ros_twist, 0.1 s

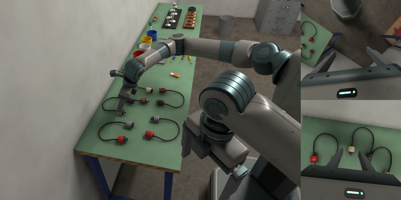R 586 -602 70, 24 -25 -94, -72 -69 0, 62. L 612 -13 333, 0 0 -100, 0 100 0, 128. Camera 850 141 829, -37 -63 -69, -85 53 -3

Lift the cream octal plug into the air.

right_twist: {linear: {x: 0.007, y: -0.009, z: -0.023}, angular: {x: 0.00, y: 0.00, z: 0.00}}
right_gripper: {position: 0.062}
left_twist: {linear: {x: 0.000, y: 0.000, z: 0.000}, angular: {x: 0.00, y: 0.00, z: 0.00}}
left_gripper: {position: 0.128}
